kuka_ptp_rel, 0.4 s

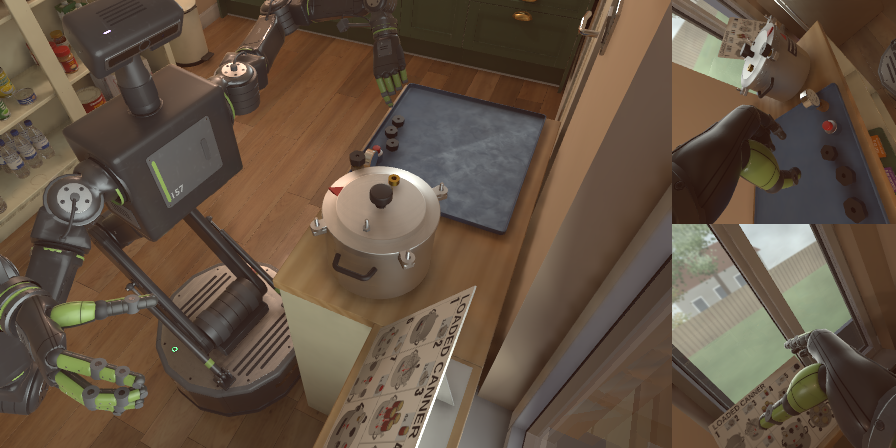R joints 48 55 13 120 59 -78 88, 475 -340 413, 69 68 -25, 72 -66 20, 96, tips 15 -12 123, 21 106 124, 4 106 125, -13 107 122, -28 104 102. L joints 86 115 -69 105 129 -78 -75, 285 500 168, 27 10 -96, -47 88 -4, 29, tips 15 -16 124, 15 -78 125, 6 -43 74, -10 -41 66, -22 -39 59. Torso joints 300. Base. Camera 815 -396 898, -41 50 -77, 80 60 -4

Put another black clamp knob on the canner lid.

L: PTP_REL {A1 -4.71, A2 -3.47, A3 -5.53, A4 -16.07, A5 0.56, A6 -4.52, A7 -1.97}
L: GRIP(29.7)
